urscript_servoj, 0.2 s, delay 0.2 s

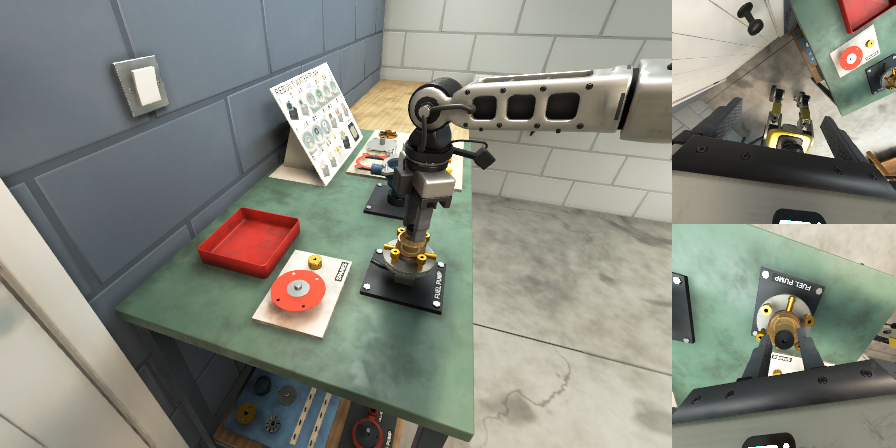R joints 116 59 -123 93 -77 80 135, 462 -349 132, 0 0 -100, -96 27 0, 36. L joints 156 22 -124 77 -33 104 -136, 380 136 457, 0 0 -100, 0 -100 0, 110. Torso joints 431. Base. Head -25 36. Camera 119 -37 460, 73 -34 -59, -42 -91 0
servoj([2.0257, 1.0346, -2.1429, 1.6279, -1.3520, 1.3876, 2.3488]) # right
rq_move(172) # right
servoj([2.7312, 0.3803, -2.1670, 1.3479, -0.5681, 1.8162, -2.3818]) # left
rq_move(0) # left
set_torso([0.431])
set_base([0.000, 0.000, 0.0000])
set_head([-0.4368, 0.6282])

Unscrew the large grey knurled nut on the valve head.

servoj([2.0363, 1.0323, -2.1558, 1.6316, -1.3478, 1.3826, 2.4507]) # right
rq_move(207) # right
set_base([0.000, 0.000, -0.0001])
